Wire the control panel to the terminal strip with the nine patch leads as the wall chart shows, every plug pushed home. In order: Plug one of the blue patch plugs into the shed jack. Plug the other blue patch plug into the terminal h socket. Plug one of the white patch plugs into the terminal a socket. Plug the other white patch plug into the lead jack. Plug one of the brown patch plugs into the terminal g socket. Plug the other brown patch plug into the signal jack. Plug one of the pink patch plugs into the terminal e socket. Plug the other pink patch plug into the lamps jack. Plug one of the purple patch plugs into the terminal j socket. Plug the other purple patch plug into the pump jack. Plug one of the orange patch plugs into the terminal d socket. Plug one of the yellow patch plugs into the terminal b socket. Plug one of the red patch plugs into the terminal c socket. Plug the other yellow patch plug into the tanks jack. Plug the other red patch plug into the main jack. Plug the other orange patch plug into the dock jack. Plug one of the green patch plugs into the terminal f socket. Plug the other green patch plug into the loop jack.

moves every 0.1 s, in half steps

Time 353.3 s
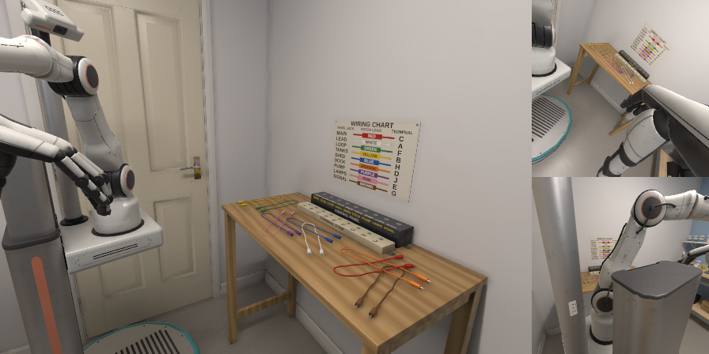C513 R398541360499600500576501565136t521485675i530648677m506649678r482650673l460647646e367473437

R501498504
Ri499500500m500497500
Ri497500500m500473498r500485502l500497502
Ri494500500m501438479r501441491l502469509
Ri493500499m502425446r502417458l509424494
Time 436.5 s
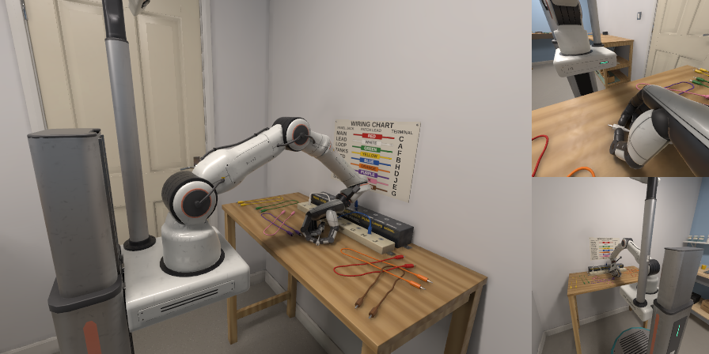C513 R549614466484582445404500528000t526552653i526579656m509562596r486557586l470557577e518511450

R497502498
R497484498m500500496r499501497l500501497
R497462501503502499500
R491436511509502496500t500508497m500501497r499502498l500501498
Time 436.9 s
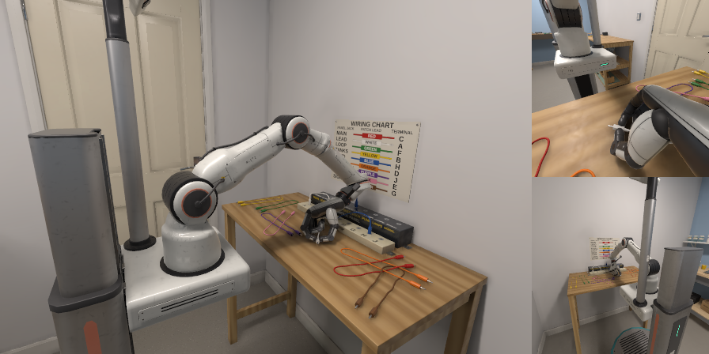C513 R549611466484583446404500528000t525552654i526579656m509562591r486558582l470558573e517508449

R484420523517504494500t500507498m500502498r500502498l500501499
R474412540527504493500t500506498i501494497
R464410556536506494500t500507497i501493497r500502499
R456410565541508494500t501508497i502492497
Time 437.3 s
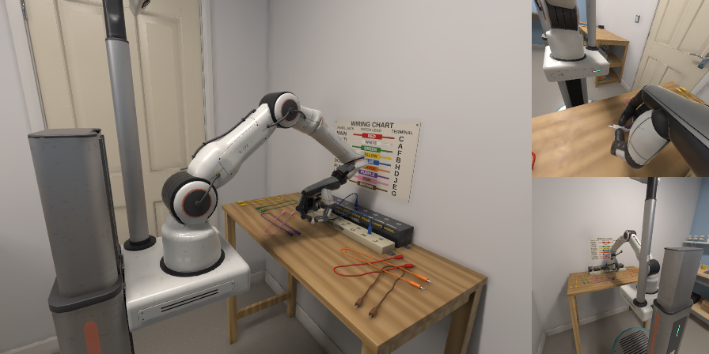C513 R544593476488592464405500530000t524552654i526579656m509564589r486560580l469559572e507491444

R454416568544508494500
R455416571548510494500
R455418571550510495500i501492496
R458422570552512494500
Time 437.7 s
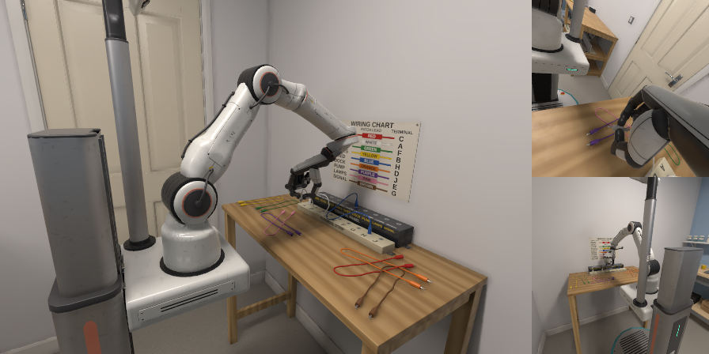C513 R535576493493600497406495535000t525552655i527579657m509564589r486561580l469559572e492476436

R457426575554512492500
R461430577552512491500
R462434582550512490500
R464438588551512489500
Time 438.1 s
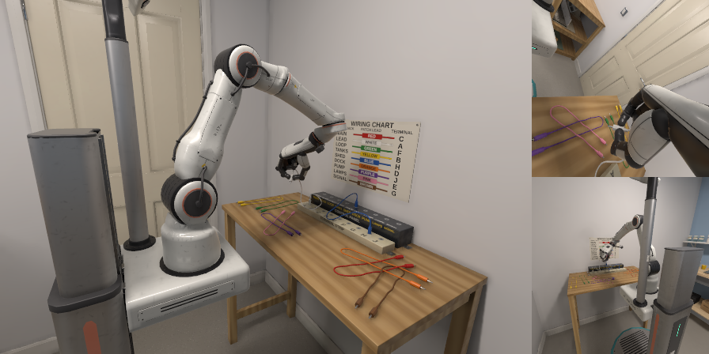C513 R527561513502594534409488539000t525552655i527579657m509564589r486561580l469559572e478467427

R467442590549512488500
R473448596546512486500
R476456598542512485500
R482460604539512486500
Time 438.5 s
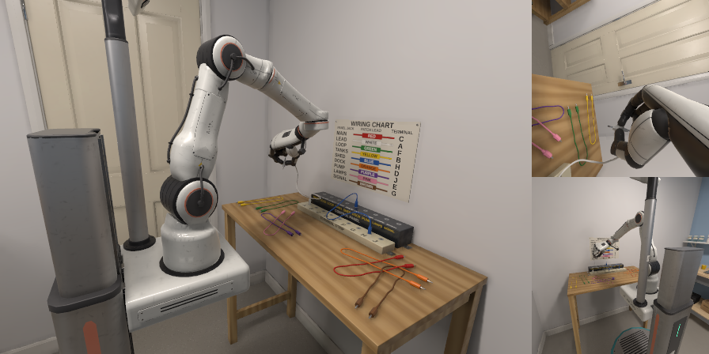C513 R521550535516577561411485542000t525552655i527578657m509564589r486561580l469559572e470463424

R491464604537512485500
R514472602534516483500
R537482590528520484500
R569498556523528486500
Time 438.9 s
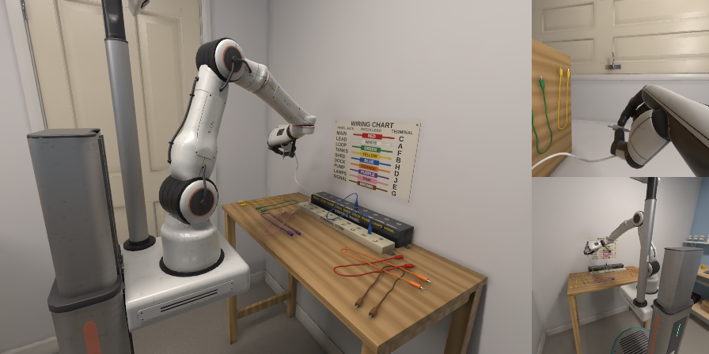C513 R525543558532560574414485549000t525552655i527578657m509564589r486561580l469559572e470464429

R597516517514536488500
R607532489509538489500
R605544481503536490500
R599558478498534492500
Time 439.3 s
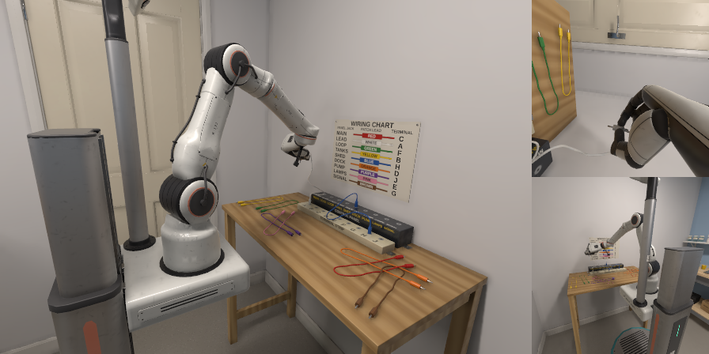C513 R547549559554552566428488568000t525552655i527578657m509564589r486561580l469559572e474466432

R596564481495532492500
R590572482492530493500
R587576483490526494500
R584578485490522497500
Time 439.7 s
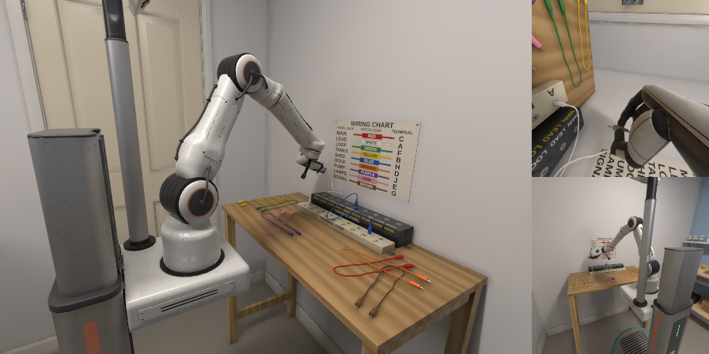C513 R568564555568553550443495582000t525552655i527578657m509564589r486561580l469559572e482471438

R581578490492520498500
R566570500494514499500
R550558507497508498500
R531546507
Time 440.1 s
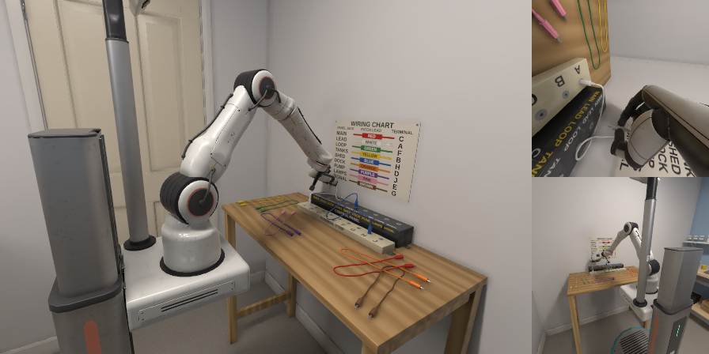C513 R583580554573555540452500588000t525552655i527578657m509564589r486561580l469559572e492480445

R515536502
R505520499
R501506498t500506497i501495497r499501499
Rt500503498i500497498
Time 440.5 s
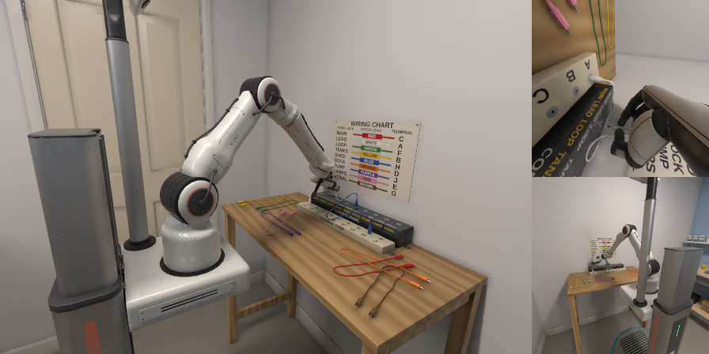C513 R585585555574554540452500588000t525552655i527579657m509564589r486561580l469559572e495483447

Rm500500501r499500500
Rm500500502r500499501l501500501
R499500497
R500506500
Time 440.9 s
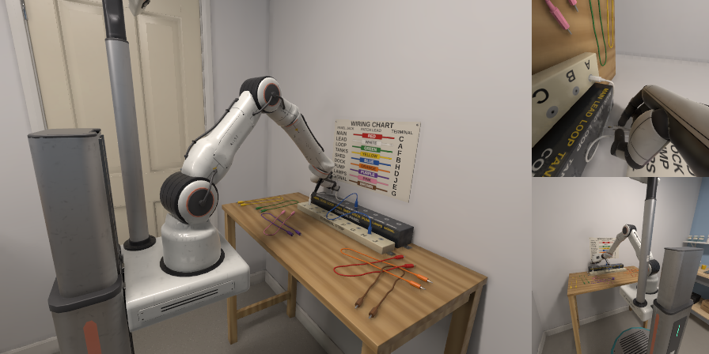C513 R585585555574554540452500588000t524551654i526579657m509564590r486560580l469559573e495483447

R499512502
R499514502
R500514500
R499512497
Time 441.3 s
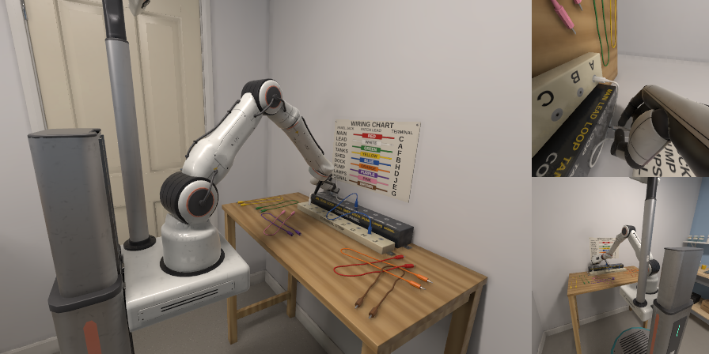C513 R585588556574554540452500588000t524551654i526579657m509564591r486560581l469559573e496485449

R499508497
R499506497
R499504497
hold
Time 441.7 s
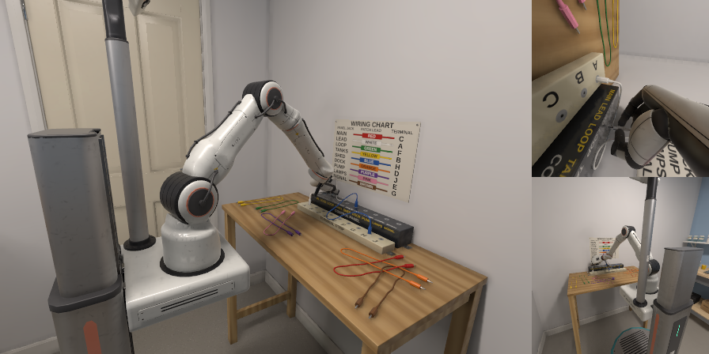C513 R585590556574554540452500588000t524551654i526579656m509564591r486560581l469559573e496485449

Rt500505499i501495498
R499502497t501504499i501496498
hold
Rl500499501
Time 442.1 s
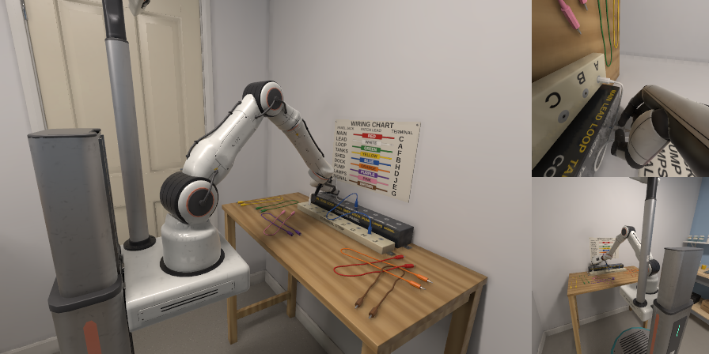C513 R585590556574554540452500588000t524551654i526579656m509564591r486560581l469559573e497486449

R500500496t501507497i501494497m500500501r500500501
R501502494503500502500t501510495i501491495
R501504494505500503500m500500499r500501499l501501499
R501508494505500503500t502513494i503488493
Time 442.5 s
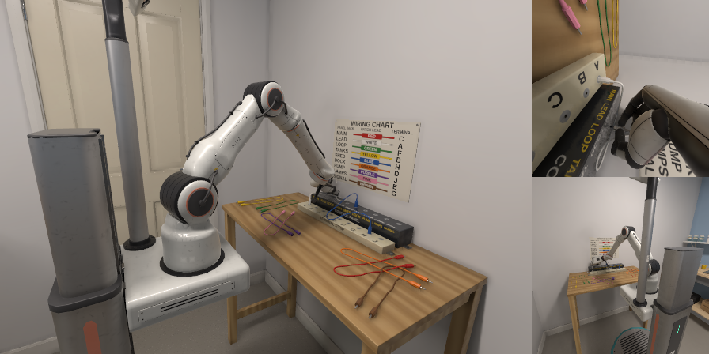C513 R585591555573554541452498588000t524552654i526579656m509564591r486560581l469559574e497486449

R500510496t502515493i503486492r500501498
R502512497t502517492i503484491m500500499
R500510496t503519491i503482489
R497510493t504521489i504480487
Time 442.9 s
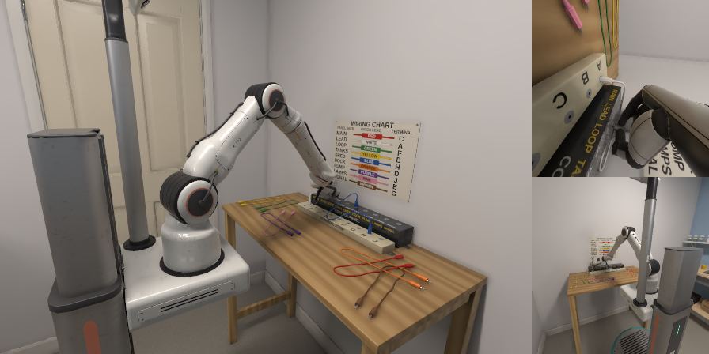C513 R585592555573554542452496588000t523552654i526579657m509564590r486561580l469559573e498487449

R499516495i504479487
R500518496
R500520496t505521489
R500522496
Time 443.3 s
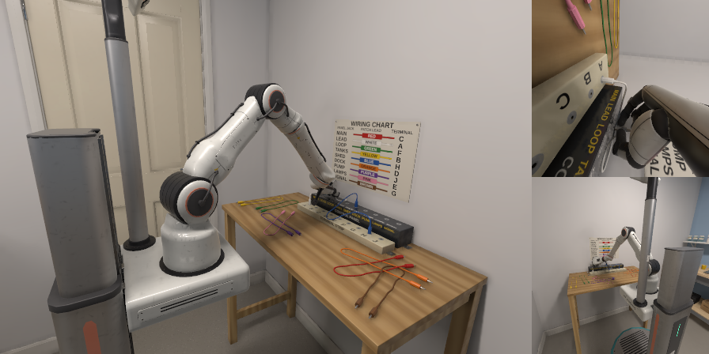C513 R585593555573554542452496588000t521553654i528579657m509564589r486561580l469559573e499487450

R500522496
hold
hold
R498508499493502500500
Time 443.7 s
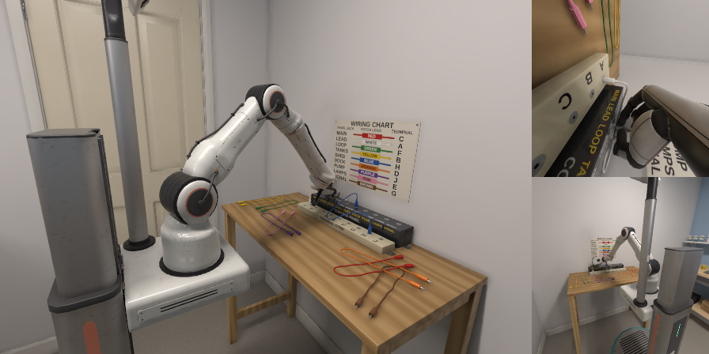C513 R585593555573554543452496588000t520553653i528579657m509564589r486561580l469559573e499488450

R497500501491502499500
R497498501494500499500t506515493i502484491m500499503r500499502l501499502
Rt505504498i500496496m500498510r500495505l502496505
Rt503497500i497504499m499500511r500497511l501497510
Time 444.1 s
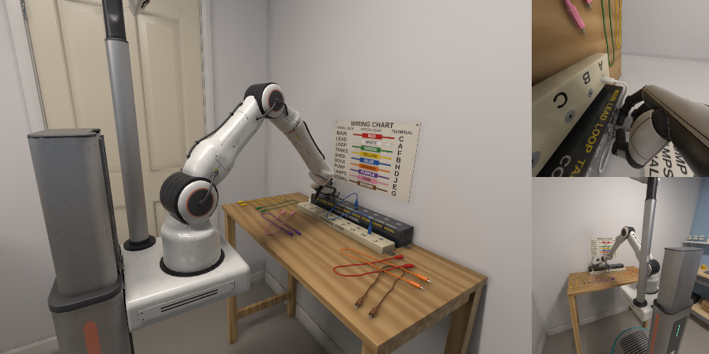C513 R585593555574555540453500588000t523553654i531579657m509562594r486559583l470557575e498487450

Rt502496501i495506500m499500509r500498510
Ri497506501m500500507l500500505
Rt500497501m500500503r500500503l500500503
R499492497i499500500m500500502r500500502
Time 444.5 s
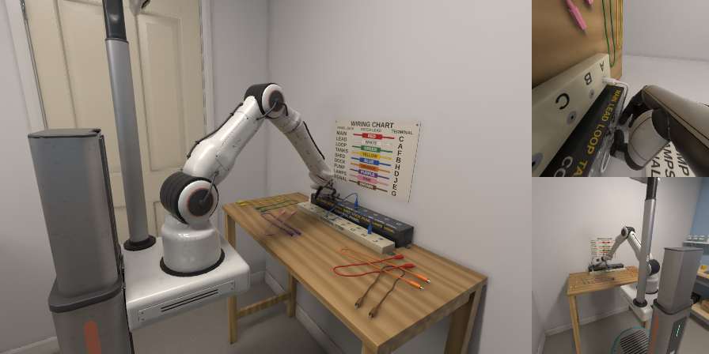C513 R585594555573555540453500588004t525548655i525585657m509562604r486557593l470556584e498487450

R501484498t500500501i500499500m500500501
R504466498t500501500
R504454498
R501468498
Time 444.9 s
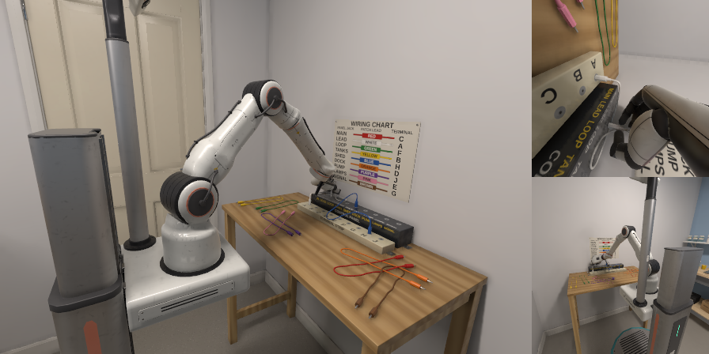C513 R586587555574555540452500588003t524548655i525585657m509562605r486557594l470556585e496484448

hold
hold
R499498497t500503500i500497500
Rt500505500i501495500
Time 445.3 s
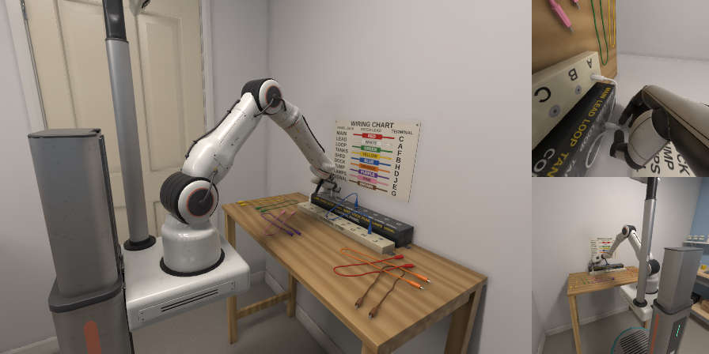C513 R586587556573555540453500588002t525549655i525584657m509562605r486557594l470556585e496484448

Ri501495500
Rt500504500i501494500
Rt500503500i500495500
Rt500504500i500495500
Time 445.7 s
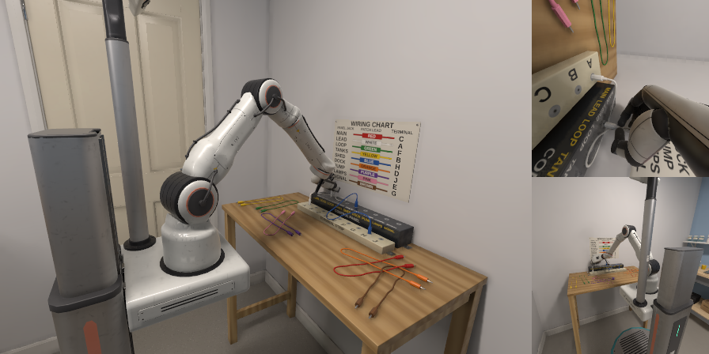C513 R586586555573555540453500588000t524554655i526578658m509562605r486557594l470556585e496484448

Rt501504497i501495497r500500499l500500499
Rt502513493i503487492m500500496r500501496l500500497
Rt503520488i504480487r500500496l501500496
Rt503522488i504479487m500500495r500500496l501501496
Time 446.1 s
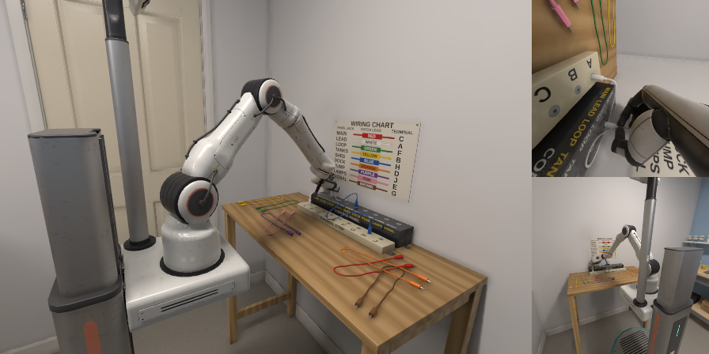C513 R586586555573555540453500588000t525556654i528576656m509562602r486557591l470556582e496484448

Rm500500495r500500496l501501496
Rr500500496l501501497
R499500497m500500496r500501496l501501497
R499506497m500500496r500501496l500501497
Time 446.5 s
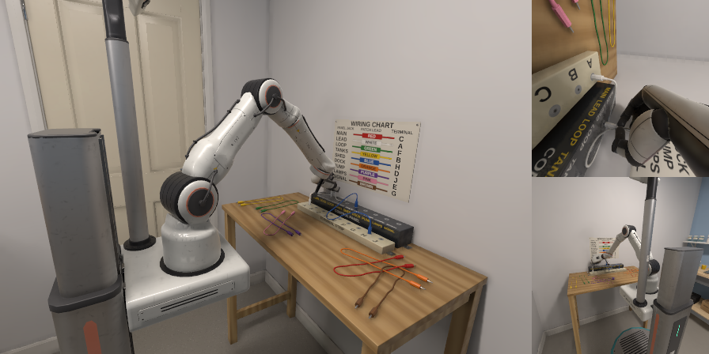C513 R586586555574555540453500588000t524556654i526575656m509562597r486557586l470557578e496484448

R499510497
R498514496m500500496r499501496l500501497
R494518494
R497522493m500501497r499501497l500501497
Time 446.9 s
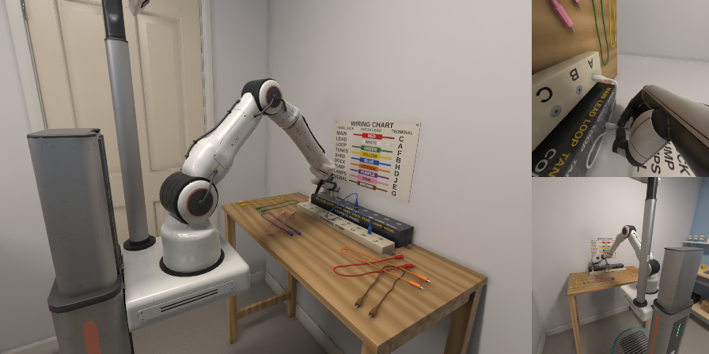C513 R586587555574555540452500588000t523556654i526575656m509562592r486559581l469559574e496484448

R499522495m500502498r500502498
R504520498
R504518498
R502518497
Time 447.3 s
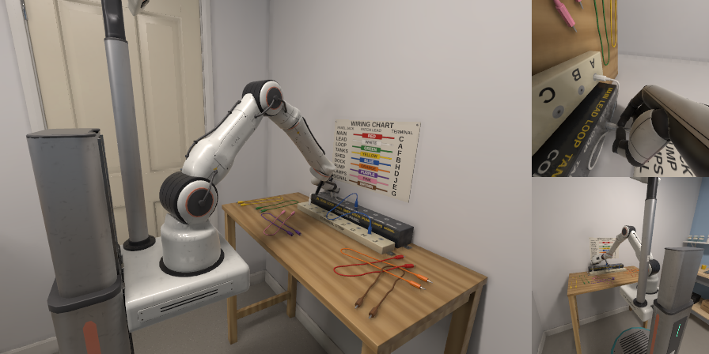C513 R586588556573555540452500588000t523556654i527575656m509564590r486560579l469559572e497485449

R499520495
hold
hold
R499510497r499501500
R499500497t504516492i503486492m500499503r500499502l501499502
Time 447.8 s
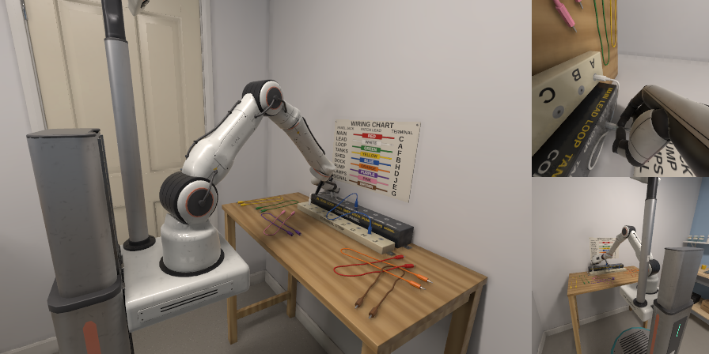C513 R586588556573555540452500588000t523556654i527575656m509564590r486560579l469559572e496485449

R499498497500500500500t502502497i500500497m500499505r500498509l501498507
Rt501493500i499509500m499498513r500498508l501497510
Rt501492501i498510501r500499505l501498508
Rt501492501i499509502r500500503l500499506
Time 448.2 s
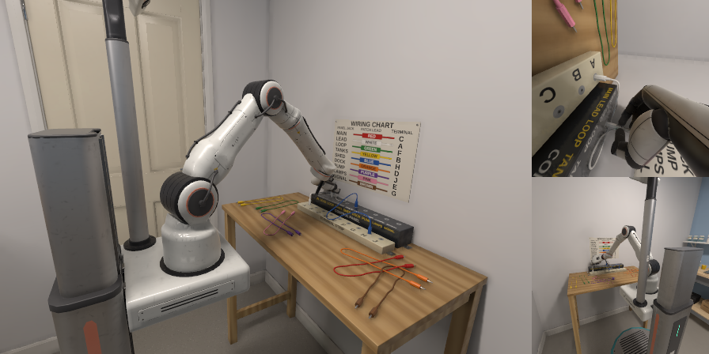C513 R586588555573555540452500588000t524551654i526583656m509562602r486558588l470556582e496485448

Rt500497501i499503501m500500503r500500503l500500503
Rm500500503r500500503
R495496497t500501500i500499500m500500502r500500503
R490496494
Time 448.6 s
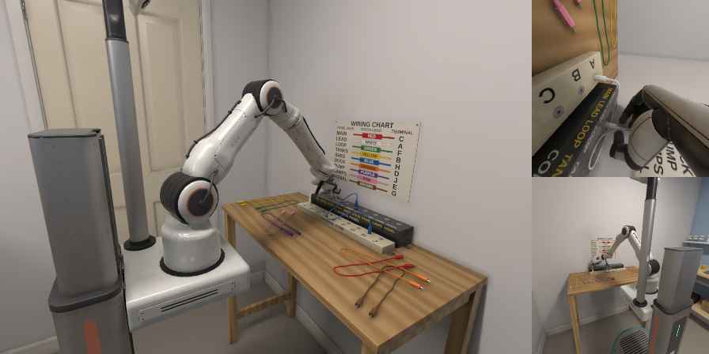C513 R586588555573555540452500588005t524547655i525586657m509561605r486558592l469556585e496485448

R486492489r500499502
R482488487t500498500i500501500
R476482481
R472478469
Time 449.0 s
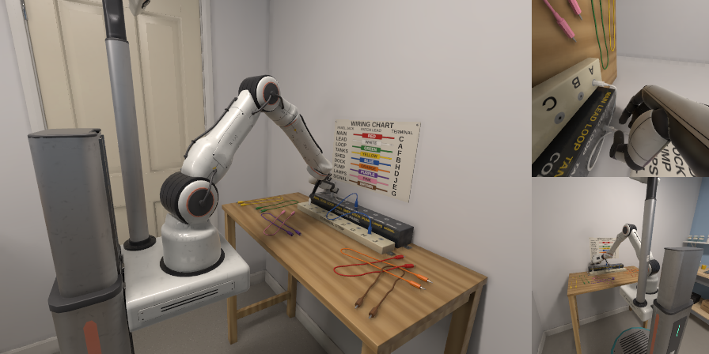C513 R582586553573555540452500588006t524546655i525587657m509562605r486557594l469556585e493481446

R475476445501500503500
R480480420500500504500
R486488398499500509500
R491496383499498513500
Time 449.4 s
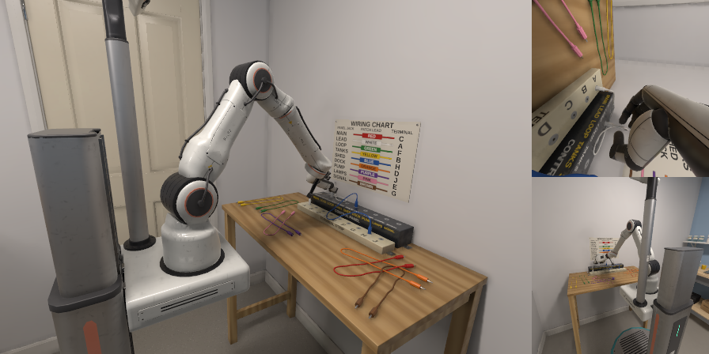C513 R577582538572557540452498588007t524546655i525587657m509562605r486557594l469556585e488474437

R495500376500496516500
R496502374500492519500
R497504372499490521500
R497504372497488521500
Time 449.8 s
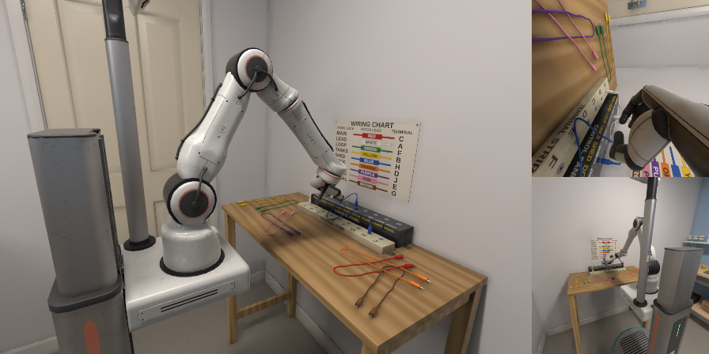C513 R575583511562564545448491585007t524546655i525587657m509562605r486557594l469556585e487470425

R498506375493484524500
R499508378489480526500
R500510379482476526500
R499510378476472528500
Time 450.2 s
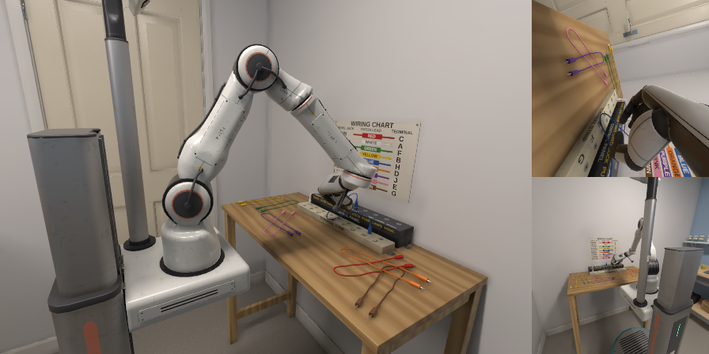C513 R573585485543576548437486577007t524546655i525587657m509562605r486557594l469556585e492471416

R497510381468470525500
R497512381461468526500
R497512389456468523500
R497514393452470522500
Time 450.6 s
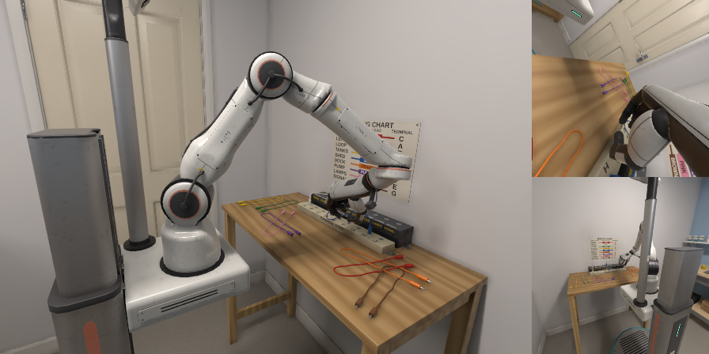C513 R571588460518592535423491563007t524546655i525587657m509562605r486557594l469556585e501476412

R495514399448472520500
R496516402446474519500
R496516406446476519500
R495516404445478518500
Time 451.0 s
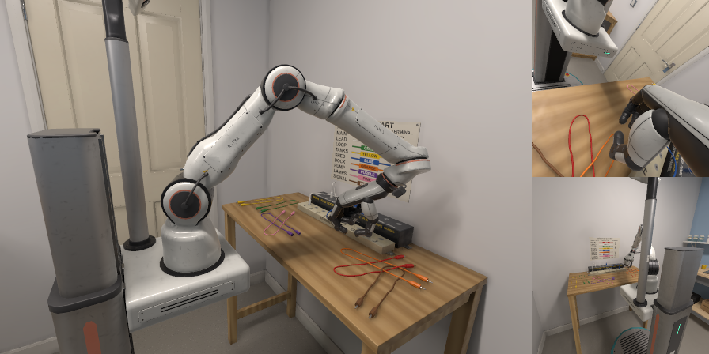C513 R569591437500600501412499548007t524546655i525587657m509562605r486557594l469556585e509482414

R495518399445480518500
R495520396445484518500
R493524391446488519500
R490530392454492519500
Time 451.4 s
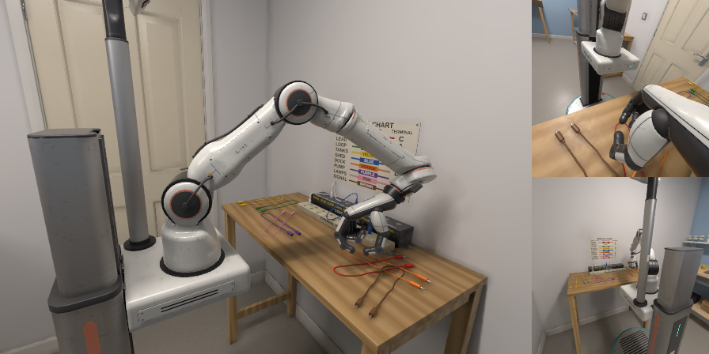C513 R567595412488592463407502537007t524546655i525587657m509562605r486557594l469556585e517491416

R490538403465496516500
R491542422474498512500
R489544449484498507500
R487540471
